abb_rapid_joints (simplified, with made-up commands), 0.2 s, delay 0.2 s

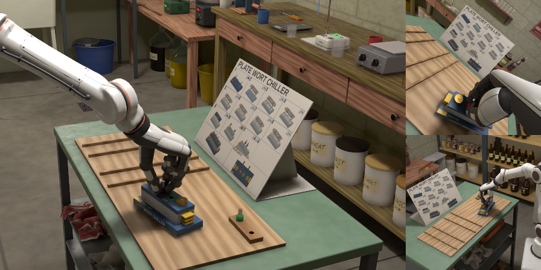R joints 46 10 111 29 38 -72, 525 -345 95, 1 1 -100, 98 -22 1, 5, tips 21 52 176, 35 78 178, 8 77 177, -15 61 79, -31 60 72. Torso joints 460. Base. Camera -363 -1322 806, 66 63 -40, 70 -72 3
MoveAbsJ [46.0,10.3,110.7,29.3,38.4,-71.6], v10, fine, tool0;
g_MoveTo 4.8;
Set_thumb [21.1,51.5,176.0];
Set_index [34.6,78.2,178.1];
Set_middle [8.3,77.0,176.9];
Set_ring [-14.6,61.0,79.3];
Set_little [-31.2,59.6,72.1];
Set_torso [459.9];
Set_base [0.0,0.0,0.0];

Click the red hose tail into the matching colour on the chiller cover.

MoveAbsJ [46.1,10.1,110.8,29.6,38.3,-71.8], v10, fine, tool0;
g_MoveTo 0.0;
Set_thumb [24.8,84.8,162.3];
Set_index [30.1,60.6,171.2];
Set_middle [7.5,64.5,170.9];
Set_ring [-14.6,61.1,79.2];
Set_little [-30.3,59.1,72.5];
Set_torso [458.4];
Set_base [0.1,0.0,0.0];
